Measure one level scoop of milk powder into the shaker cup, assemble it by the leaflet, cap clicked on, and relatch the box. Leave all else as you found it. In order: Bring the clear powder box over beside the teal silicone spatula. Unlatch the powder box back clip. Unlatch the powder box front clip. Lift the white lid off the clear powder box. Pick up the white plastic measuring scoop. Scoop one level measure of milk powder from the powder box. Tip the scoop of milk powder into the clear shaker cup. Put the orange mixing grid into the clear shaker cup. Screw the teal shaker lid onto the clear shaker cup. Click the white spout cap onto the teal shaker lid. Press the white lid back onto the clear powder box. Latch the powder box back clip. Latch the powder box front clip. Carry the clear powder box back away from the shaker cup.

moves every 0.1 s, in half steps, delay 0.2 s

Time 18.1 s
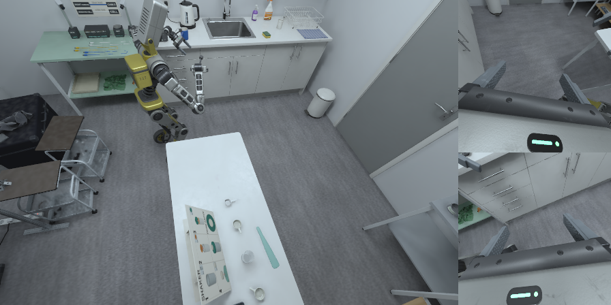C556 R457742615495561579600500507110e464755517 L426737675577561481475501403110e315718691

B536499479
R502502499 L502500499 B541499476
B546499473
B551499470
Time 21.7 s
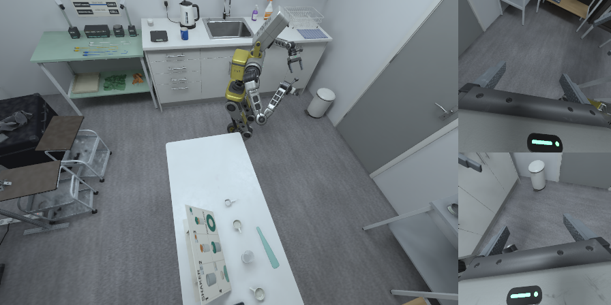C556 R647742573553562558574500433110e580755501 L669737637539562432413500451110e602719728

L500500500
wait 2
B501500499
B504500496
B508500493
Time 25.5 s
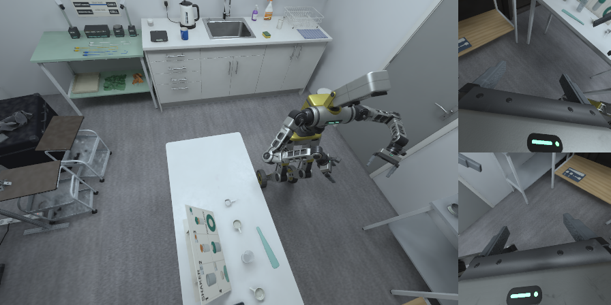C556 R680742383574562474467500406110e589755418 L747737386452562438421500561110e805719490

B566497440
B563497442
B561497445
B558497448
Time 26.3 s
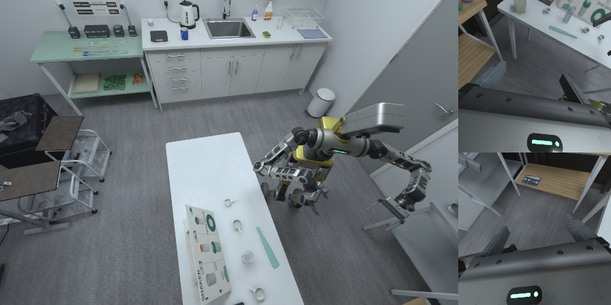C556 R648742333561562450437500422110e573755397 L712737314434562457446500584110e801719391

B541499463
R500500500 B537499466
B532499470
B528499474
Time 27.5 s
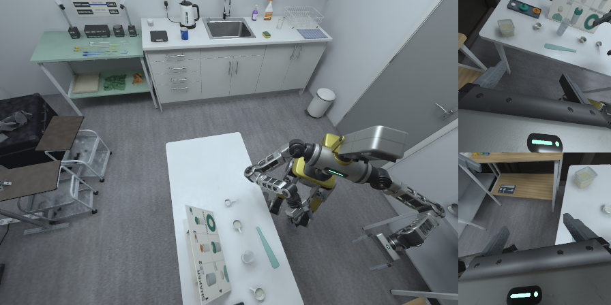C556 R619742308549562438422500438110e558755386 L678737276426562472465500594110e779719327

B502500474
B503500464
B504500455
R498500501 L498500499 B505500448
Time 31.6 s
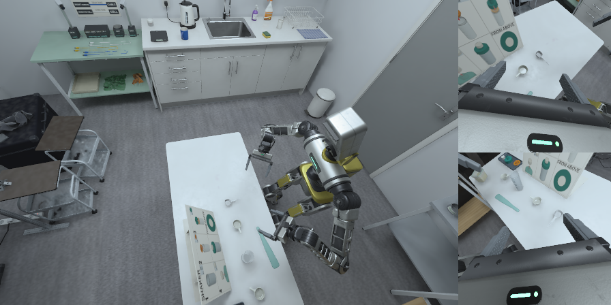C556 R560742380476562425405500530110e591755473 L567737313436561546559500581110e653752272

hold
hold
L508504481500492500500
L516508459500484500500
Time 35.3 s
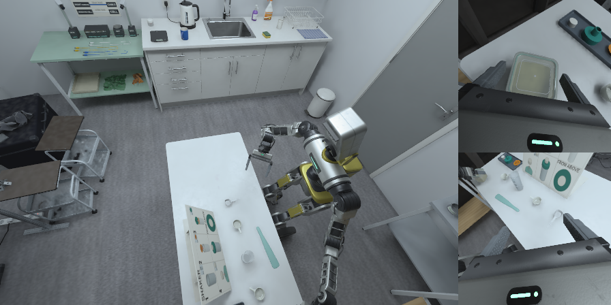C556 R560742380476562425405500530110e591755473 L609794199450562440423500564110e668772296

L498500501500500500470
hold
hold
hold
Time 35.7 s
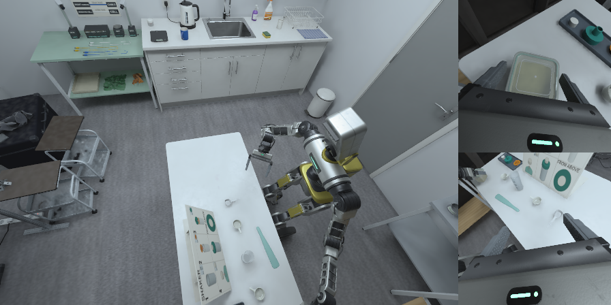C556 R560742380476562425405500530110e591755473 L608795199450562440423500564092e668772296

hold
L500500500500500500492
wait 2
L501490502
L500480506500502500500
L494470522500508500500
L485468543500518500500
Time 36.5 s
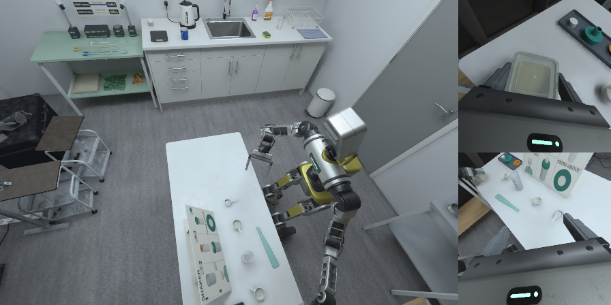C556 R560742379476562425405500530110e591755473 L608794199450562440423500564087e668772296

L476478573500530500500
L468488597500538500500
L465494611500542500500e538506535
L464496613501544502500e536504534
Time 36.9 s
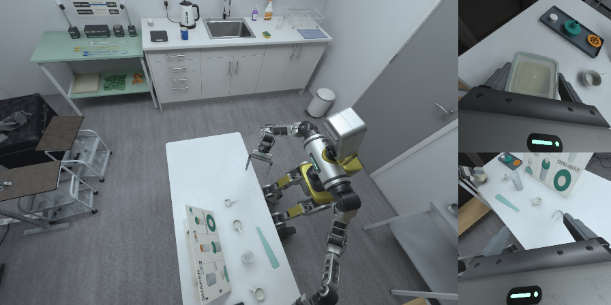C556 R560742380476562425405500530110e591755473 L604789211441563449435500576087e673772298

L464498615501546502500e534500528
L465496617500546500500
L465496617500546500500
L467498616500546500500
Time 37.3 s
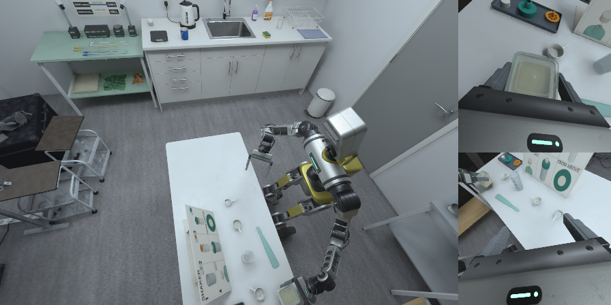C556 R560742380476562425405500530110e591755473 L597788236427562470462500593087e681773305

L469500616501546502500
L469500616501546502500e510500508
L469500618500546500500e503500505
L469498618500546500500e499500498
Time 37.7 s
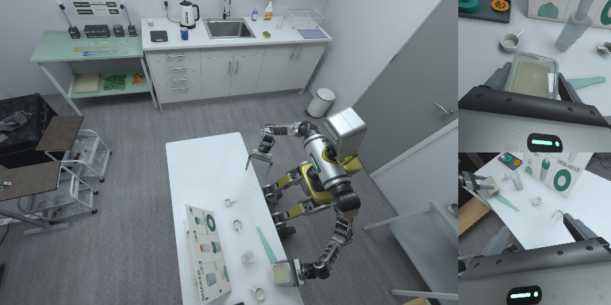C556 R560742380476562425405500530110e591755473 L590788261422562496495500600087e686771308

L471498617500546500500e494500493
L471500615502546499500
L471498615502544499500
L472498615500544500500
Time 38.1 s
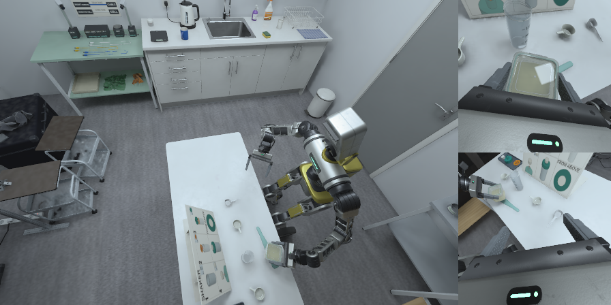C556 R560742380476562425405500530110e591755473 L583788286425562522528500596087e686772308

L474498614501544502500e466508488
L476500614501546502500e456510491
L474500612500544500500e448510491
L476498612500544500500e440510491
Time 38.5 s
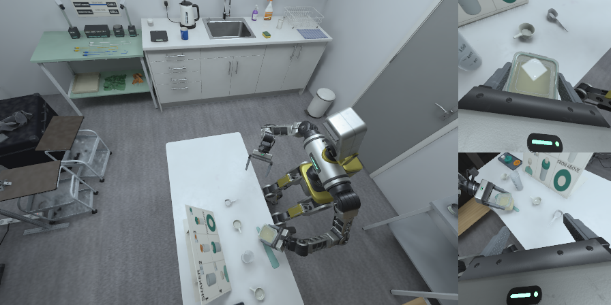C556 R560742380476562425405500530110e591755473 L578788308434562543555500584087e681773305

L477500609502544499500e433512497
L478502603502542499500e431510504
L483512583500532500500e444508509
L487522559500522500500e464506512
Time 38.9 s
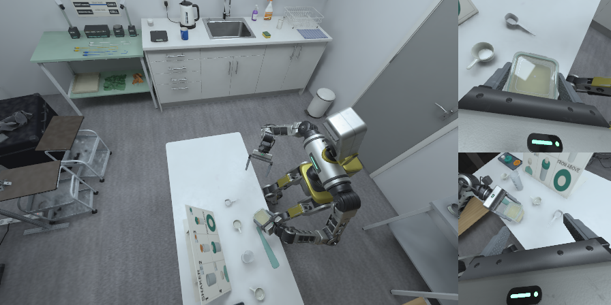C556 R560742380476562425405500530110e591755473 L573788332452562562579500561087e668775304

L494528531500512500500e484504510
L497528511
L500522500
L499512498
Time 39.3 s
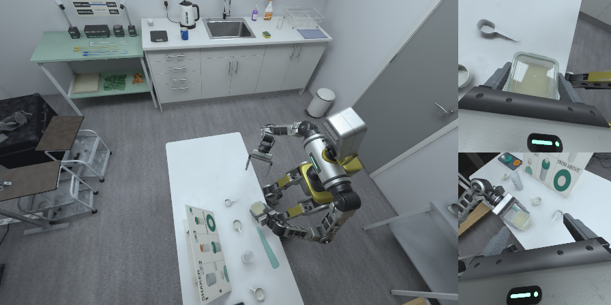C556 R560742380476562425405500530110e591755473 L570793346465562570589500545087e660776306

L499506498500500500500
hold
hold
L500500500500500500523
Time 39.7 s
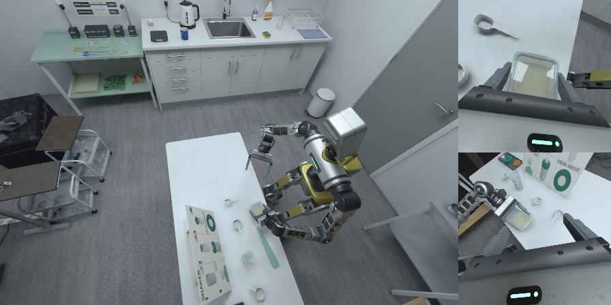C556 R560742380476562425405500530110e591755473 L570795346464562570589500546087e660776306

hold
hold
hold
R501508496498496501500 L501496498
R501520489494490502500 L504488493
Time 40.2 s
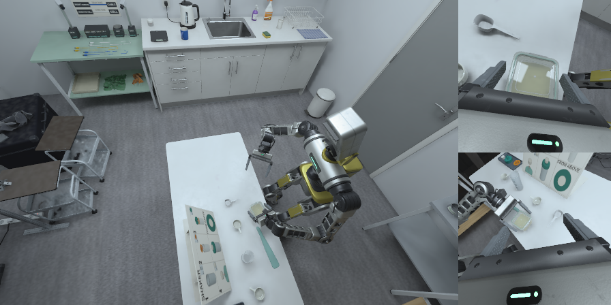C556 R560742380476562425405500530110e591755473 L570795346464562570589500546110e660776306

R501544479490480503500 L508474483
R502568468484470502500 L514458474
R504588460480460501500 L519456464505500503500
R505598457475454500500 L526468450510500506500e528492482
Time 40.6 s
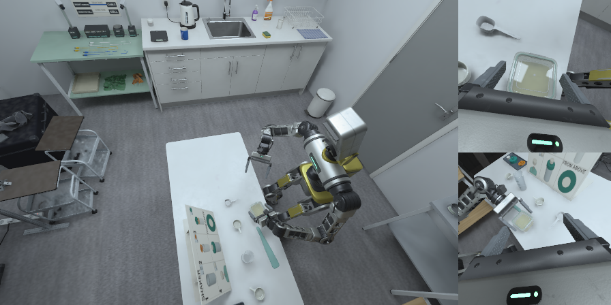C556 R561745378480559422403500525110e594758474 L571794345464562570589500546110e661776305

R507602457475452500460 L530492440517500508500e541492489
R506604459475452498460e509534442 L531516438521500509500e545494496
R505602464476454496463e497530426 L527528447519500509460e538496502
R506596467478458495500 L519526462514500507460e522498505
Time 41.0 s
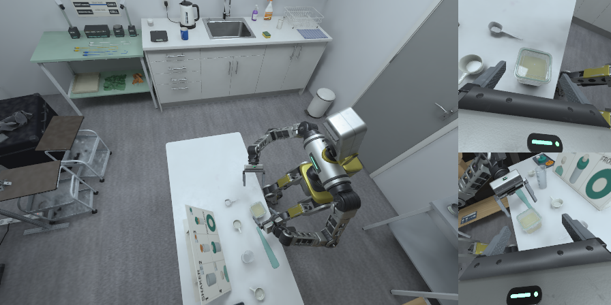C556 R562767368509544411400501490089e601765470 L576786334462556574589500546110e667774300

R505578474482466496500 L511518479507500504460
R504556482489476497500 L504508493503500503482
R500532492494486500500
R499514498
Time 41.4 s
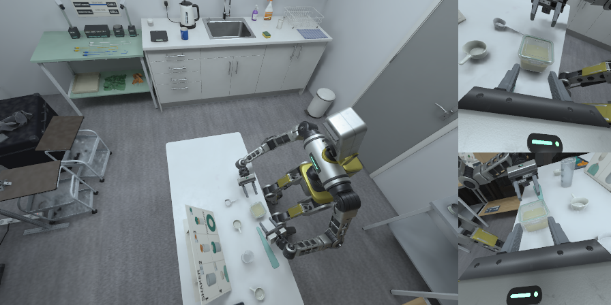C556 R563786362536530411407501463052e599769454 L580791326459546579589500546059e672773301

hold
hold
R500500500
R501502496 L499504502
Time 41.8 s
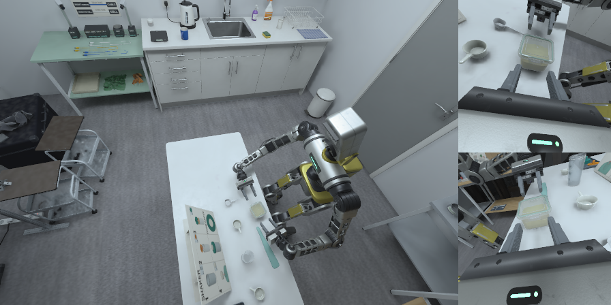C556 R563792360544525414411500454052e597769450 L581791325459545579589500546052e673773301

R504506491 L496508507
R508512483 L491512515
R512518474 L489516521
R513518472 L488518524
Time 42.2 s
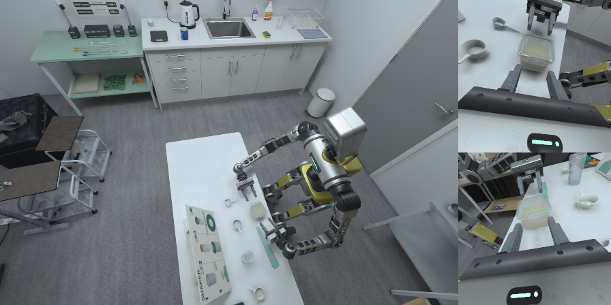C556 R564792359544526414411500454052e597769449 L580792326459545579589500546052e672773302

R512516476 L489516521
R512512482500498500500 L492512519
R507510488 L495508512
R502506493 L496506507
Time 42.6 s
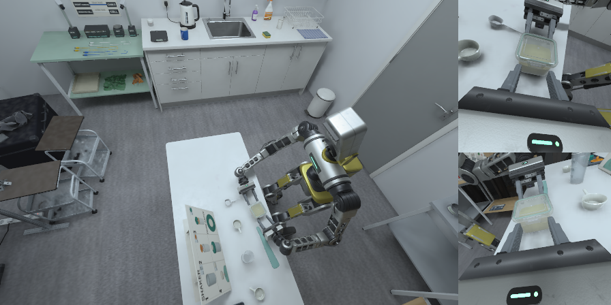C556 R566796354544526414411500454052e598770445 L578796331459545579589500546052e671775304

hold
L500500500
R500498500500500500469 L502500499499500498469
hold
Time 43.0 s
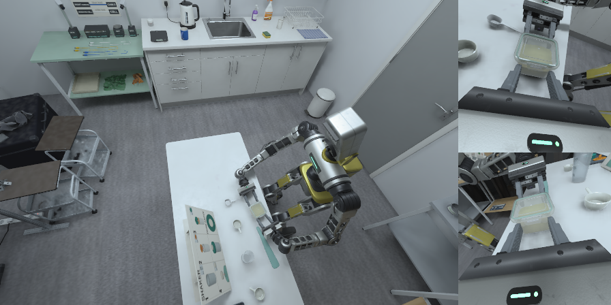C556 R567797352545526414411500454052e598770444 L577797332459545579589501546052e670775305

R500500500 L500500500
hold
hold
R500500500500500500491 L500500500500500500491
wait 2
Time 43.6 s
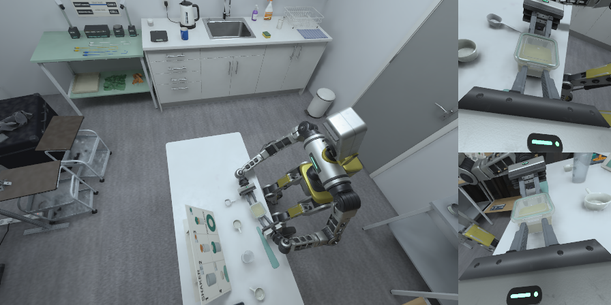C556 R567797352545526414411500454029e598770444 L577797332459546579589500546029e670775305

R500500500507502502500 L499500498495500497500
R499500502512502505500 L501500498488500495500
R499500502519500509500 L501498496481500491500
R497500505528500513500 L501498496474500486500
R497500505533500516500 L503498495469500483500e484494479
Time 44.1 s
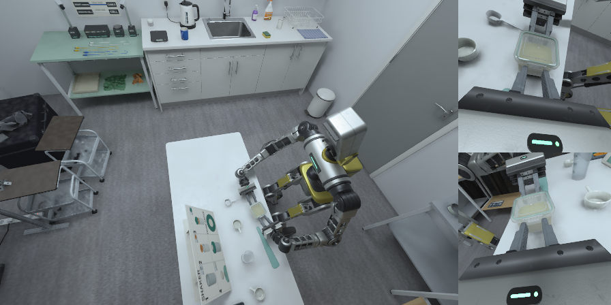C556 R567797352544530415411500454029e597770445 L577797332461550577589500545029e670775304

R498500507534500518500 L503498495467500484500
R497500505534500518500 L503498495464500483500
R497498505535500516500 L501498496464500483500
R497498505535498516500 L501498496466502482500
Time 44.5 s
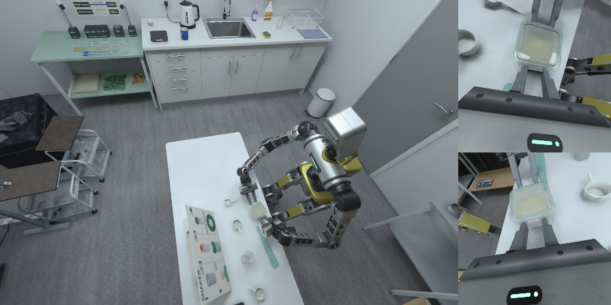C556 R566797353537557426411499455029e593767449 L578796331468572561589500546029e667773299

R497498505533498516500e473482484 L501498496467502484500
R499498504533498516500 L503498497469502483500
R499496504531500515500 L503498497471502485500
R499498504523500510500 L501498498478502487500e463486485
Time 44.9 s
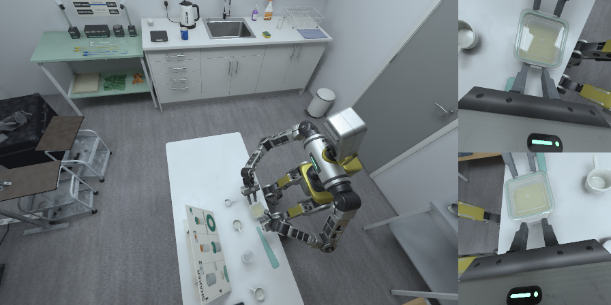C556 R566796354529576441411499454029e587762448 L578796330478588543589500546029e658771294

R499498502514500507500 L501498498485500491500
R498498501507498502500 L499500498493500496500e489490489
hold
hold
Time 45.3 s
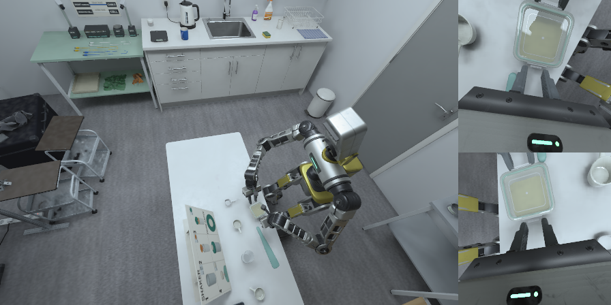C556 R565796355522587456411499454029e583759444 L579795329486596526589500546029e650769292

hold
R501500502500500500540 L500502500498502501540
R501500502500500500540 L500502500498502501540
R500500500500500500540 L500500500500500500540
R500500500500500500540 L500498500500500500540
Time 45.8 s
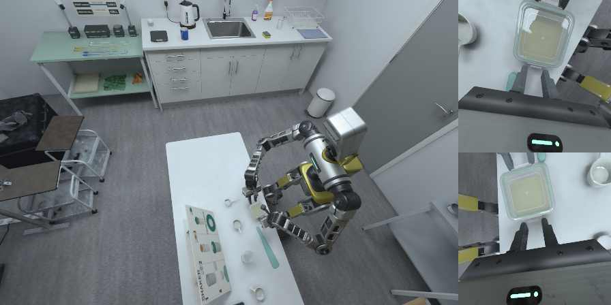C556 R565796355522587457411499454029e582758444 L579795329487596526589500546040e649768291

R500500500500500500540 L500500500500500500530
R500500500499500498540 L501500502
R502500499499500498540
hold
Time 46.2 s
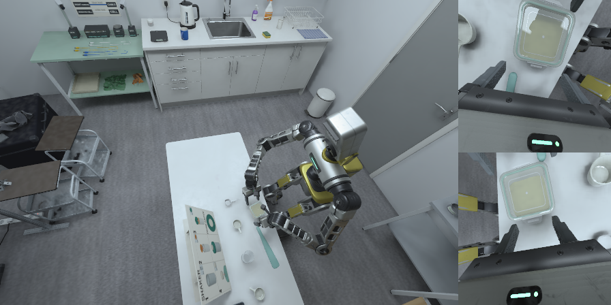C556 R565796355522588457411499455070e582758444 L579795329487596526589500546110e649768291

L500500500
hold
R499500498 L500500500502500501500
R501500496 L499502502e502496491
R504498491495498497500 L497504505507500504500e508492481
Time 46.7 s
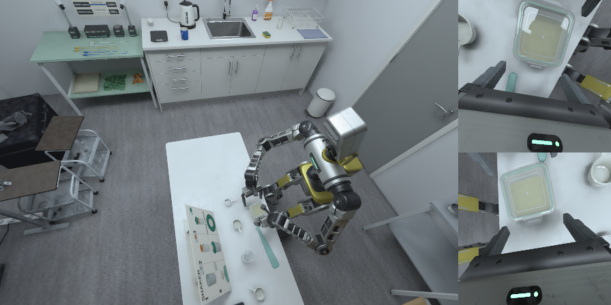C556 R565796355522587457411500455110e583758444 L579795329487596526589500546110e649768291

R510494483488498493500 L494506508515500509500
R515492471481500491500 L493508514524500512500
R521488461474502488500 L491512519529500515500
R522488457471500485500 L489514520533500516500
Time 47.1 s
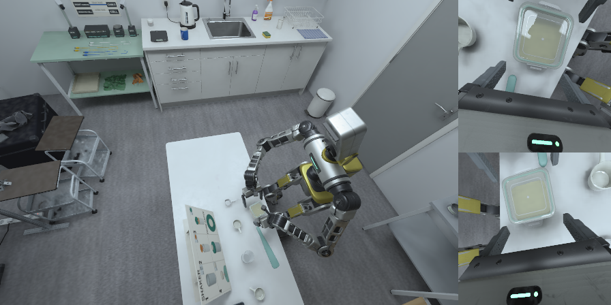C556 R566795354524586454411500454110e583759444 L578796330484594530589500546110e651768289

R522488457471500485500 L489512521534500518500
R519490464476500488500 L489512521534500518500
R512492476483500492500 L491510521534500518500
R507496486491500496500 L491510519534500518500
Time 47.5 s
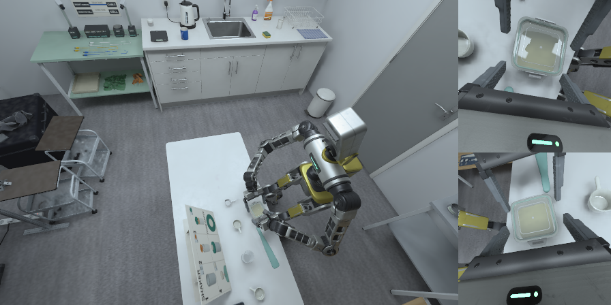C556 R571793344533571438411500454110e587763442 L576799334473581552589500546110e660769291

L491510519533500516500
L491508515526500514500
R500500500 L494506510519500509500
L497502505510498506500
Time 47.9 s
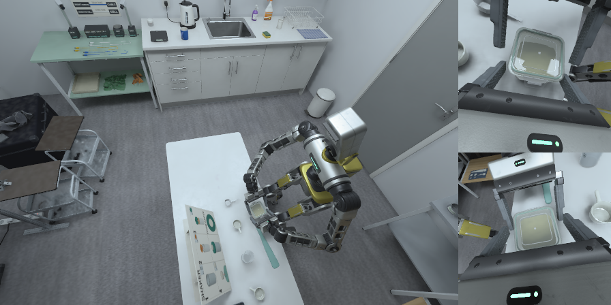C556 R573792341535564432411500454110e589765440 L574801339464562570589500546110e665772295

L499502502505498503500
hold
L500500500
hold
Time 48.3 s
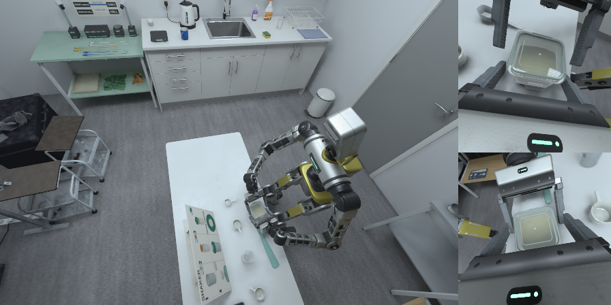C556 R573792341535564432411500454110e589765440 L573801340461553575589500546110e667773298

R500498500499500498471 L502500499500500500460
hold
R500500500500500500500 L500500500
hold
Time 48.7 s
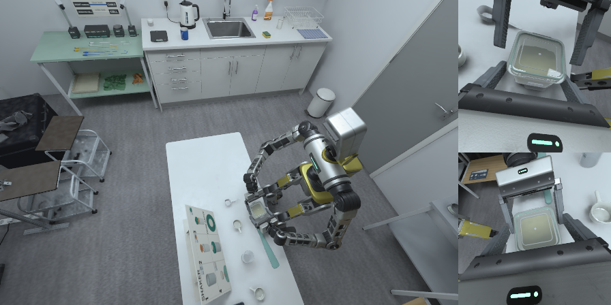C556 R573791341535564432411500454092e589765440 L573802340461553575589500546092e667773298

hold
R498500501500500500493 L501500502500502500492
R498500501500500500504
hold
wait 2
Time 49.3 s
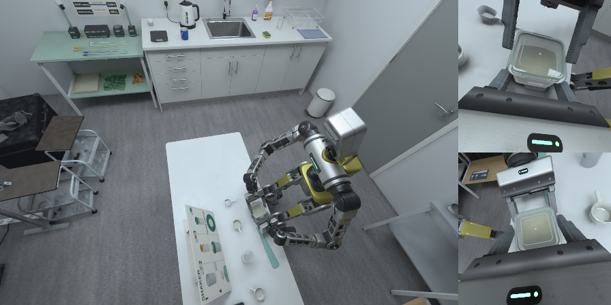C556 R573791341536564432411500454087e589765440 L573802340461553575589500546077e667773298

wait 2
R500496500
R500490500
R500482500
R498474507500500500500
R494468516500502500500
R483468538500506500500e500496531
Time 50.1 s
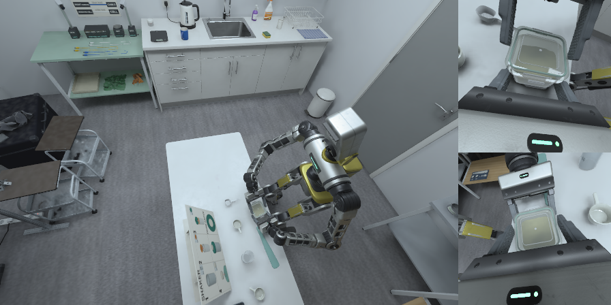C556 R573789341535564432411500454087e588764441 L573802340461553576589500546077e667773298

R473476561500508500500e505498548
R465486580500510500500e509496564
R461494589500510500500e513494571
R461506593500512500500
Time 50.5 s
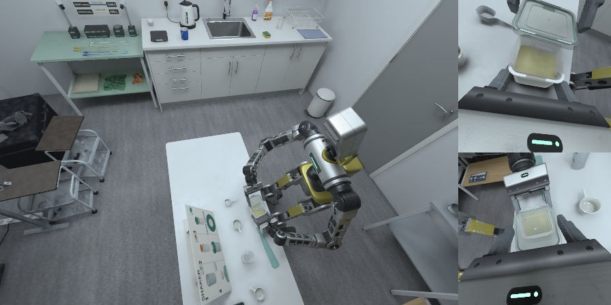C556 R569783349532564431409500458087e588763447 L573802340461553576589500546077e667773298

R459514594500512500500
R460522591500512500500
R460528589499512498500
R461536587499512498500
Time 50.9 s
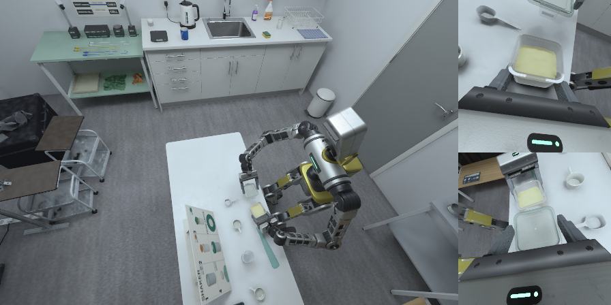C556 R559784371525564428406499467087e592761463 L573802340461553576589500546077e667773298

R463542580500512500500
R471548563500510500500
R481550546502506499500
R490544525
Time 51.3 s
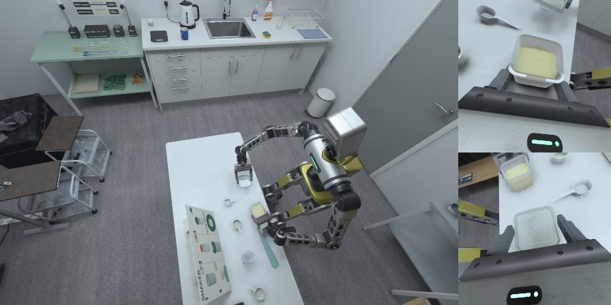C556 R551792389519564425403500475087e597759474 L573802340461553576589500546077e667773298

R496536509501502502500
R498524501
R500514500
hold
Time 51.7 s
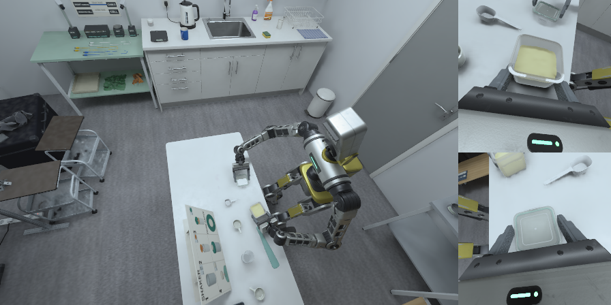C556 R550800394518564425403500477087e599760475 L573802340461553576589500546077e667773298

hold
hold
hold
R500500500500500500523 L500500500499500498533
hold
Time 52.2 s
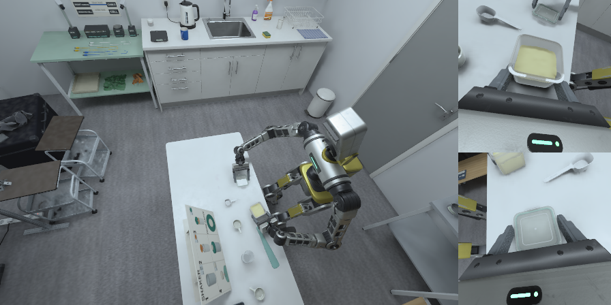C556 R550802394517564425403500477087e600761475 L573802340461553576589500546077e667773298

hold
hold
R500498500 L499498498
R498490501 L502488493
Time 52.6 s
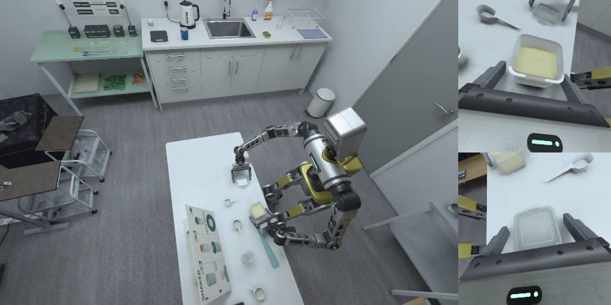C556 R550802394517564425403500477110e600761475 L573802340462553576589500546110e667773298

R499480504 L507474488
R498462507 L515452477
R498446509e495488512 L517432469e514484474
R498434509 L513414472
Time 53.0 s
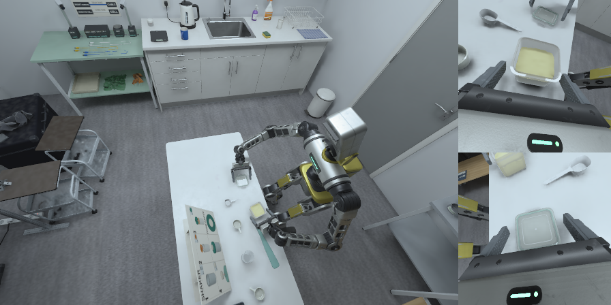C556 R549799394517564425403500478110e599760476 L574798338461553576589500546110e667772296

R500432506 L509400481
R499442502 L505388488
R500460500 L503390495
R500480500 L500414500e474488478
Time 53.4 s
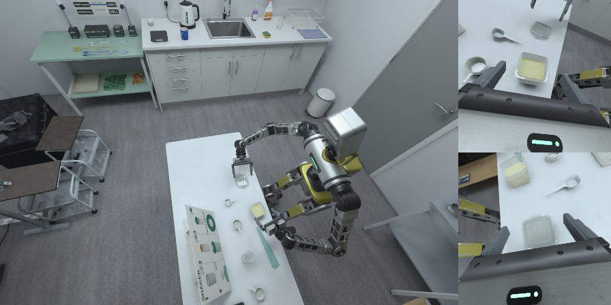C556 R549785396517564425403500478110e598757479 L577778333461553575589500546110e669768289

L498444501
L498472501
hold
R500500500
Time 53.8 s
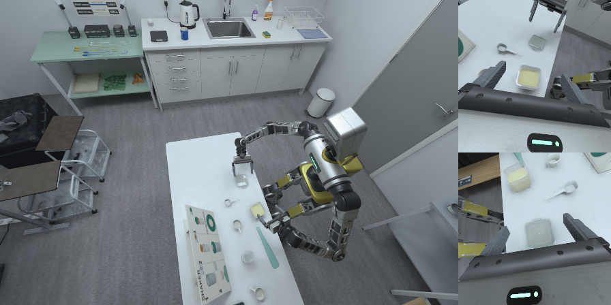C556 R549782396517564425403500478110e597755480 L577763333461553575589500546110e663764284

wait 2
B500500496
B501500489
B502500480
L501500502 B503500471
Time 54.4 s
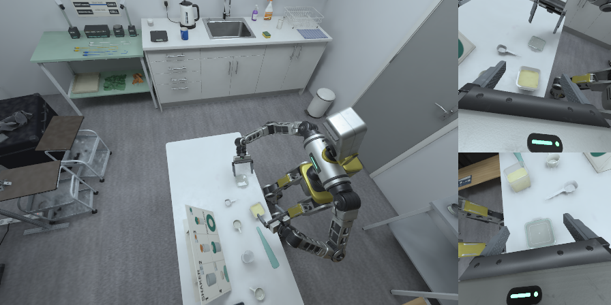C556 R549782396517564425402500478110e597755480 L577761333462553576589500545110e662764283

L501500502 B504500463
R501500502 B505500456
B506500450
B506500443
